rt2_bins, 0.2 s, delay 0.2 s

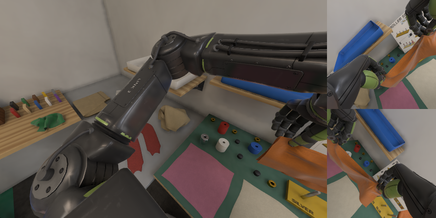R 443 -244 362, 1 0 -100, 92 39 1, 0, tips 17 45 122, 20 60 126, 3 56 125, -12 52 122, -28 54 109. L 411 -59 364, 2 -1 -100, -100 9 -2, 0, tips 16 -46 122, 22 -56 125, 4 -55 124, -13 -51 122, -28 -52 109. Base. Head 43 40. Camera 84 62 599, 56 52 -64, 68 -73 0

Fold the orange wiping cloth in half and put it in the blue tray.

0 128 128 128 128 128 128 255 128 128 128 128 128 128 128 128 128 128 128 128 128 128 128 128 128 128 128 128 128 255 128 128 128 128 128 128 128 128 128 128 128 128 128 128 128 128 128 128 128 128
